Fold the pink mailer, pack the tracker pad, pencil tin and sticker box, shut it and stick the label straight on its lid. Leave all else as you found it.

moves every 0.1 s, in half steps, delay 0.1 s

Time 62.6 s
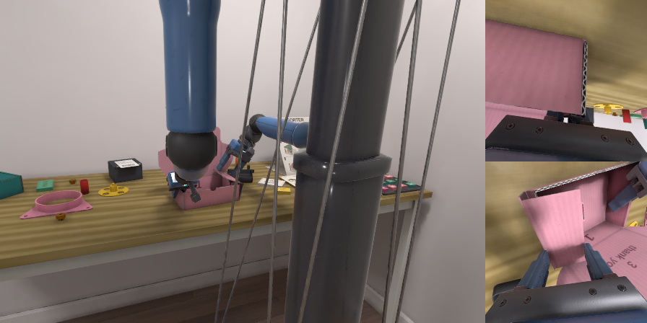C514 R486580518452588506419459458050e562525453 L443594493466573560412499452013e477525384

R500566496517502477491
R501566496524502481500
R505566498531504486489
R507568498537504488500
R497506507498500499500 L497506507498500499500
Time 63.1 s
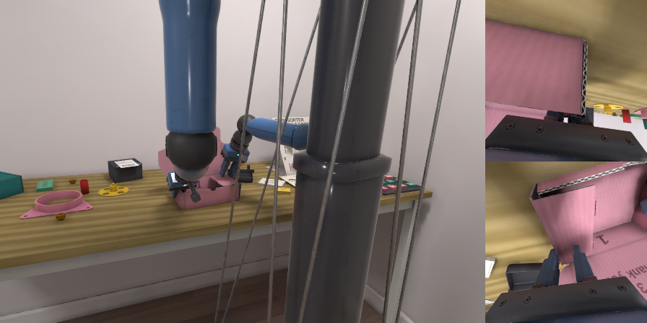C514 R487582518470588536412488454028e566525448 L443594492466573560412499452013e476525384

R495506509480498503500
hold
L499504502
hold
R503508499500500500511
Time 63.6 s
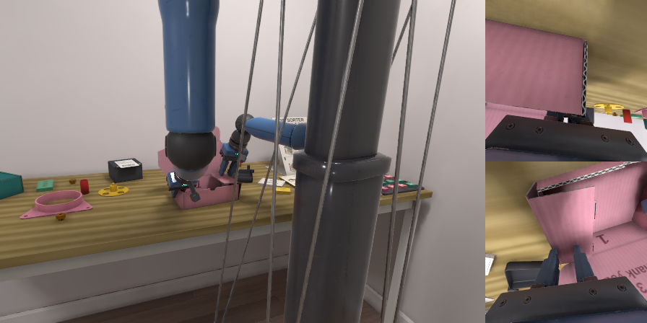C514 R486582520468590528413484454029e564525450 L443594493466572560413499452013e476525384

R500506500503498486500
R497504501505496470535
R497502501505496474500
hold
R502500501
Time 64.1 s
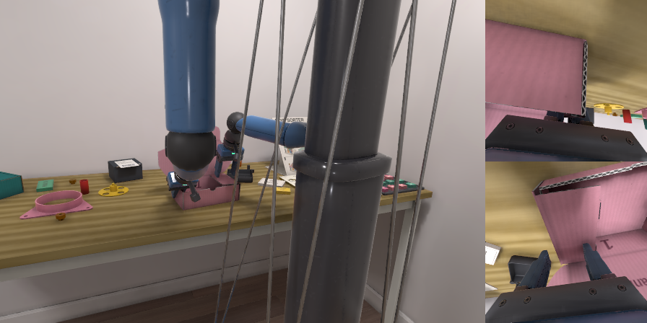C514 R486582519482593531413499451064e560525452 L443594493466573560412499452013e477525384

R502500501497500501500
R500508500485500516500
R496518500471498532500
R494524500464498538500
R490526498467498537497
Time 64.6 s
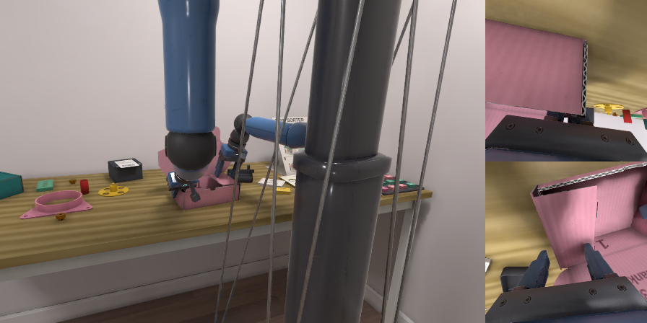C514 R485585519463592513416473453064e561525453 L443594493466572560412499452013e477525384

R492516499480498525500
hold
hold
hold
R500502500
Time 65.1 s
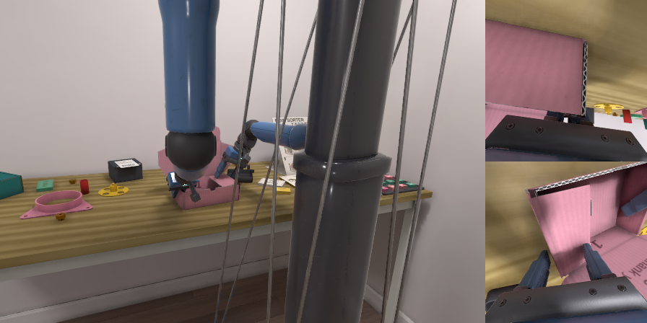C514 R484587519453588505420460455061e561525454 L443594493466572560412499452013e477525384

hold
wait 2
R498504499505500493490
R496508499509502486480
R500510500519504484500
R505510504530504483468
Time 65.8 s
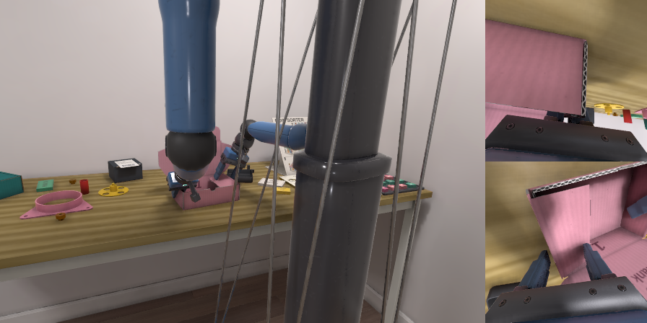C514 R484588519461591513416470454048e561525453 L443594493466572560412499452013e477525384

R507510503540506485500
R506508500545506489490
R508508501546504496492
R510506502545502500500
R510510502541500494500
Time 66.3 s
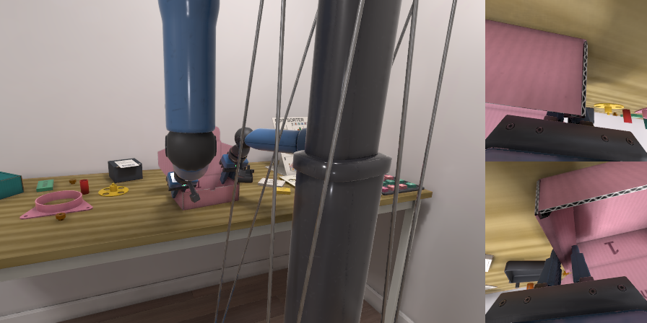C514 R487589520469580551413498451022e569525445 L443594493467572560412499452013e477525384

R512512502535500487490
R510512502519500490490
R509514504507502494490
R507516505503506493490
R507516505501508492490
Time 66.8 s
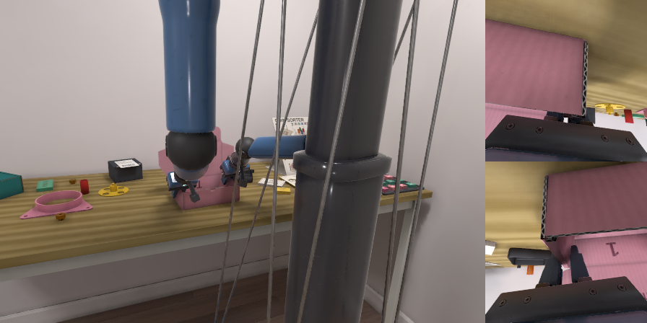C514 R487589520469572562414507449019e571525444 L443594493467572561412499453013e477525384

R507514505494506504490
R505510504488506515500
R503510503493506506492
R501510503499506497493
R501510503499504497493
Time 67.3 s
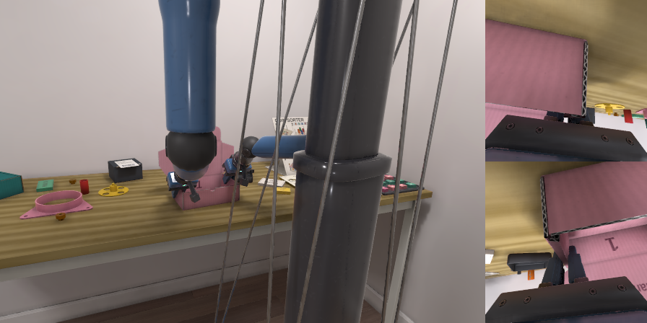C514 R488588520464573558413496451013e573525443 L443594493467572561412499453013e477525384

R501510503501502498493
hold
hold
hold
R501510503499502497510
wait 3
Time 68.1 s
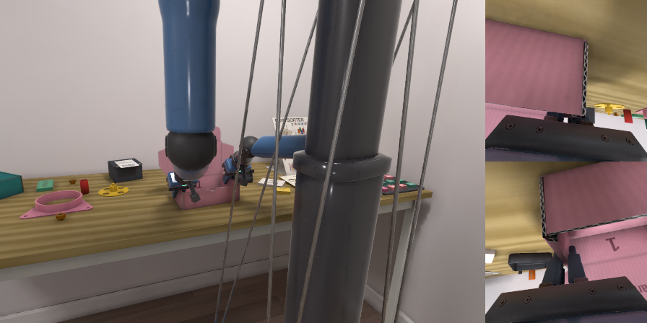C514 R488589520465573558413497451016e573525443 L443594493467572561412499453013e477525384

hold
hold
R503508497505502491497
R508522490513502477500
R508522490514502475500
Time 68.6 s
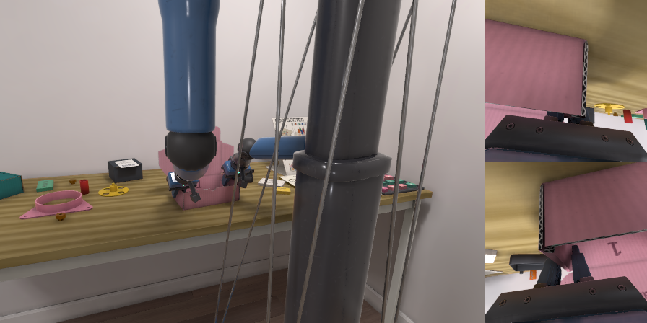C514 R488591519471573562412506452023e571525444 L443594493467572561412500452013e477525384

R506512496
R505510498500502494490
R504510500500502496490
R498510499499500497492
R498510499499500497492
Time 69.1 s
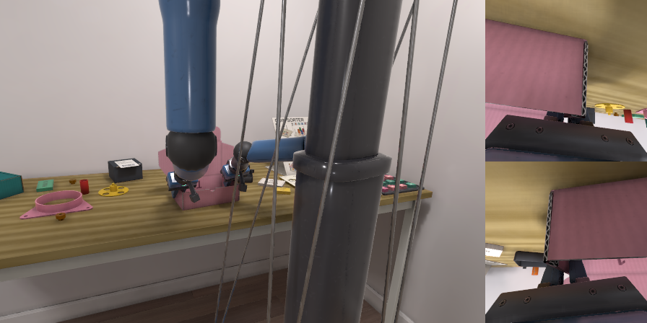C514 R489592519474572564412511453014e571525444 L443594493467572561412499453013e477525384

R498510499500500496493
hold
hold
R500510500
R498510499497502501500
R495508496489500517500
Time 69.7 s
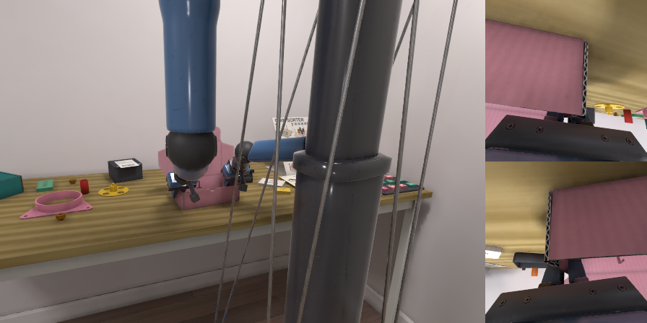C514 R489592519472573563412507453013e571525444 L443594493467572561412499453013e477525384

R495506496488500521500
R496506499491500512500
hold
hold
R498510499498500499507
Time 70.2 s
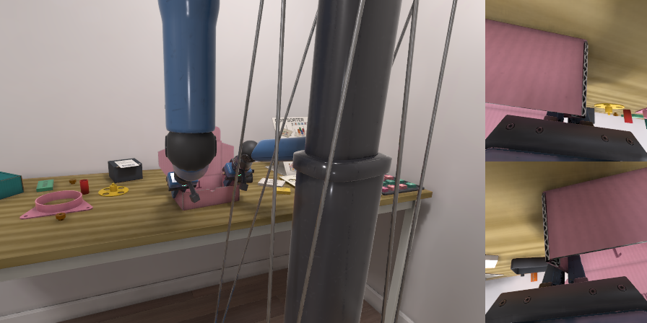C514 R489592518466573560412498453012e573525443 L443594493467572561412499453013e477525384

R500514500501500498500
R501520498501500498500
R503526499500500496500
R504534501500500494500
R504536501503500493507
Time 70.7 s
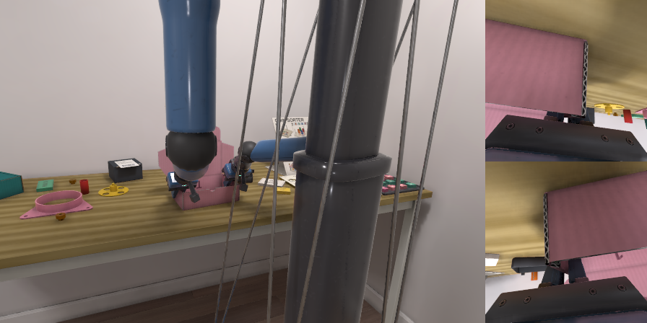C514 R489593518468573561412502453014e572525444 L443594493467572561412499453013e477525384

R506538502504500491500
R506536502504502489507
R506532502505502487500
R507530503505502487500
R507532505507502488500
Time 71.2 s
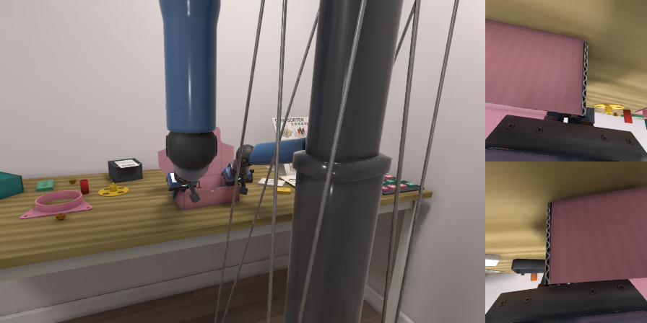C514 R489595518472573562413507452015e570525445 L443594493467572561412499453013e477525384

R507532505509502486511
R507532505
hold
hold
hold
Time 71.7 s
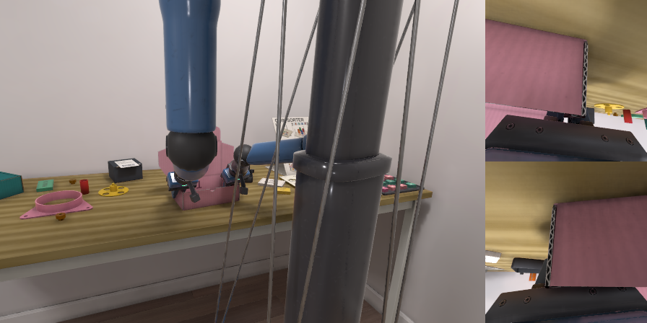C514 R490596518476575561414513450026e569525445 L443594493467572560412499453013e477525384

L499504504498498499516
hold
hold
hold
hold
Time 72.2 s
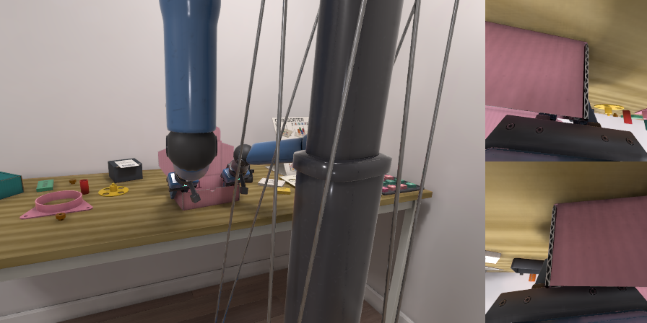C514 R490596518476575561414513450026e569525445 L444594493467573560412499452029e477525384

hold
R502516505508506507503 L497498503
R500502504503508514500 L497492503
R499482502500508517500 L497482503499500497500
R499460497496504518500 L498468499493502495500
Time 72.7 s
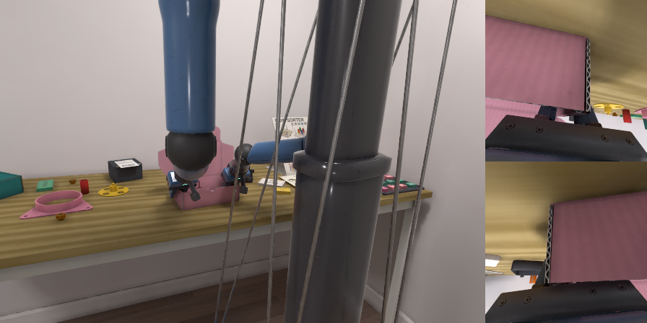C514 R489595518473576559412506452026e571526444 L443592493467573559412500452029e477525384

R502438490489502511500 L502452490488502493500
R510424480485502501500 L510436480484502492500
R511424483487500495540 L510434480486500492500
R508440495493500495540 L502446488493500495500
R520458516494494493540 L480458490495500496500
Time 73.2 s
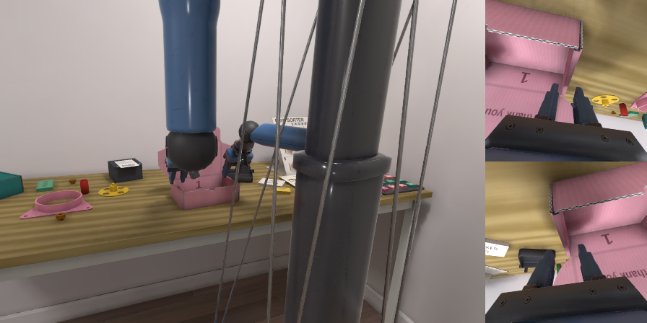C514 R491577515472581551412499453058e575525441 L444577490473581552412500453029e477525382

R542472537490480488535 L454464480491500495500
R561488549484470481500 L436474472488500493500
R571502555479466475500 L427490466486500492500
R575510556479462475500 L422498462486500492500
R576512559479462475500 L422500462485500494500
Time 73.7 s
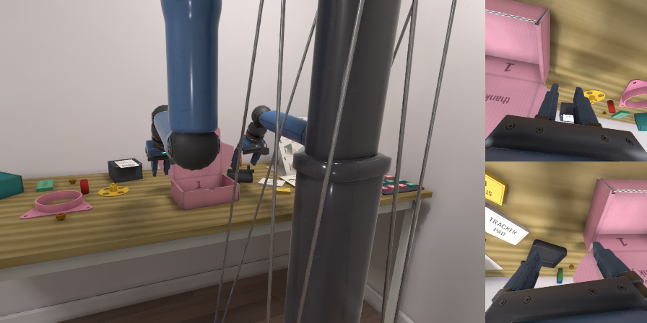C514 R508574527476592530428504430093e569525445 L427571482478588542412501453029e477525387

R576512559478462473500 L433502468487498495500
R577512557478462473500 L447500476491498496500
R577512557480462473500 L468500484494500498500
R578510555480464473500 L488500493
R567506549485472477500
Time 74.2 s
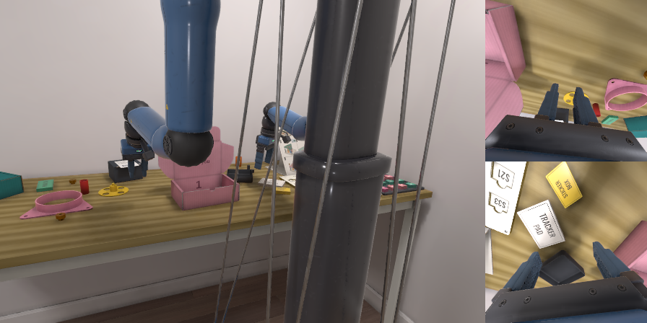C514 R529577543493600505458501409093e561523465 L415571476482592536412500453029e474525392

R552504539490482486500
R531504525496492494500
R513502511499498497500
hold
hold
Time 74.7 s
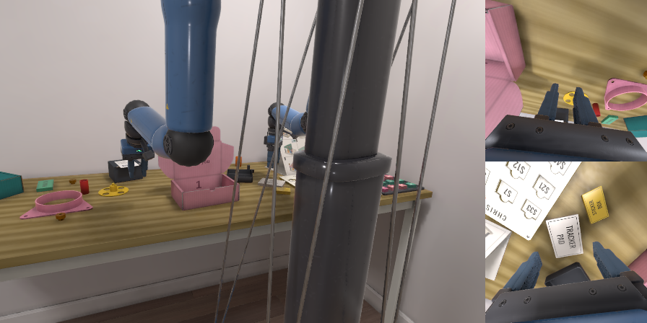C514 R537578549499600499466499406093e560521473 L415571476481592536412500453029e474525392

hold
hold
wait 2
L502500501
hold
hold
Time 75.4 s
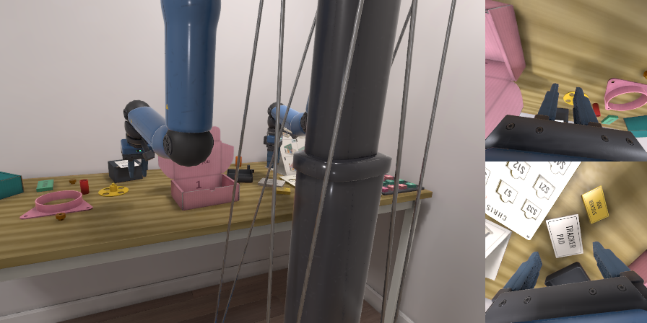C514 R537578549499600499466499406093e560521473 L415571476481591536412500453029e474525392

hold
R500514500
R498532499500498500500
R498550499
R498562499
R498568499
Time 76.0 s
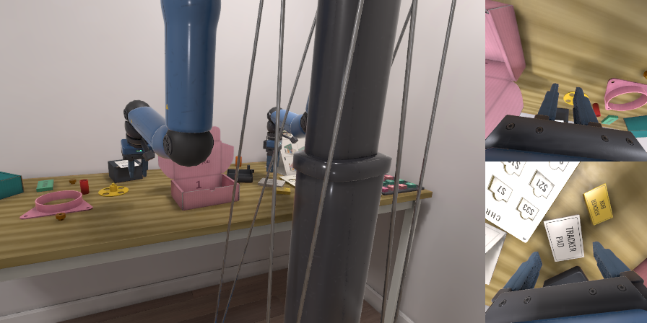C514 R536587549499600499467499406093e560521473 L415571476481592536412500453029e474525392

R499566497
R501546498
R500524500
R500510500
R500504500
